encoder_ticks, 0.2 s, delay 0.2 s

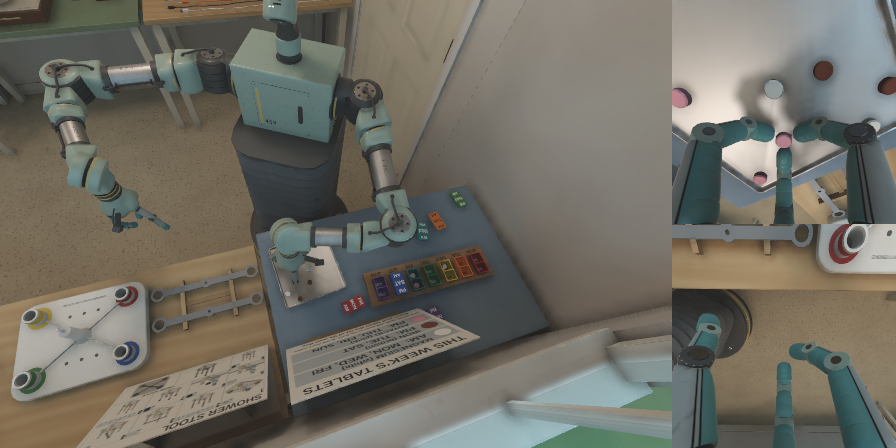R joints 97 65 -103 109 -120 99 -77, 443 -367 99, 0 0 -100, 1 -100 0, 62, tips 0 -85 146, 13 8 147, -14 8 147. L joints 75 30 -93 109 -137 102 75, 442 108 3, 0 0 -100, 89 45 0, 24, tips 0 20 132, 17 -10 132, -17 -10 132. Torso joints 315. Base. Camera 759 251 959, -47 -4 -88, -22 97 7
3149,2788,875,3292,683,3175,1171,62,0,-85,146,13,8,147,-14,8,147,2905,2394,994,3288,487,3207,2901,24,0,20,132,17,-10,132,-17,-10,132,315,0,0,2048

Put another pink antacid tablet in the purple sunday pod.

3149,2788,875,3291,684,3175,1171,61,0,-85,146,13,8,147,-14,8,147,2903,2394,994,3286,487,3205,2900,11,0,13,133,11,-7,133,-11,-6,133,315,0,0,2048
